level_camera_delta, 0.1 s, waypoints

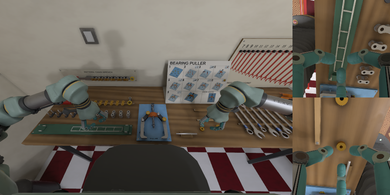R 340 497 266, 0 100 0, -37 0 -93, 36, tips 0 -26 147, 23 13 147, -22 13 147. L -262 467 262, 0 100 0, -62 0 79, 24, tips 0 20 133, 17 -10 133, -17 -10 133. Base. Head 0 46. Camera 567, 0 73 69, 100 0 0

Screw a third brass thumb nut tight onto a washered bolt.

R495545501500501500498t500501500i500500500m500499500 L500500500500500500499t500500500i500500500m500500500 B500500500 E502500
